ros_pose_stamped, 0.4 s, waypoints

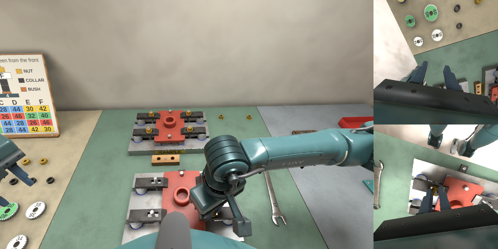R 287 -78 950, 0 0 -100, -47 88 0, 16. L 319 355 1032, 0 0 -100, 86 -52 0, 41. Base. Camera 112 -4 1406, 72 -4 -69, -5 -100 0
right_pose: {position: {x: 0.2873, y: -0.0776, z: 0.9500}, orientation: {x: 0.244, y: -0.970, z: 0.000, w: 0.001}}
right_gripper: {position: 0.0160}
left_pose: {position: {x: 0.3188, y: 0.3555, z: 1.0323}, orientation: {x: 0.870, y: 0.492, z: 0.001, w: 0.002}}
left_gripper: {position: 0.0406}
base: {forward: 0.0000, left: 0.0000, turn_left: 0.000}

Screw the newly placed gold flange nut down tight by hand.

right_pose: {position: {x: 0.2874, y: -0.0777, z: 0.9491}, orientation: {x: -0.209, y: -0.978, z: 0.004, w: 0.001}}
right_gripper: {position: 0.0070}
left_pose: {position: {x: 0.3186, y: 0.3557, z: 1.0325}, orientation: {x: 0.868, y: 0.496, z: 0.003, w: -0.001}}
base: {forward: 0.0001, left: 0.0000, turn_left: 0.000}
